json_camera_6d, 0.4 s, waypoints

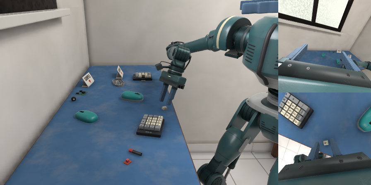R 114 35 958, -30 94 16, -57 -32 76, 36. L 242 -194 496, -93 -7 36, 36 -39 85, 110. Base. Camera 444, 0 -92 -38
{"right": {"position": [0.114, 0.035, 0.958], "rotation": [-0.763, -0.135, -0.632, -0.571, -0.316, 0.757], "gripper": 0.036}, "left": {"position": [0.242, -0.194, 0.496], "rotation": [-0.082, -0.918, -0.389, 0.358, -0.392, 0.848], "gripper": 0.110}, "base": [0.000, 0.000, 0.000]}

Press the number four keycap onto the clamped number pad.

{"right": {"position": [0.111, 0.043, 0.962], "rotation": [-0.785, -0.136, -0.604, -0.543, -0.317, 0.777], "gripper": 0.033}, "left": {"position": [0.242, -0.194, 0.496], "rotation": [-0.082, -0.917, -0.389, 0.358, -0.392, 0.848], "gripper": 0.110}, "base": [0.000, 0.000, 0.000]}
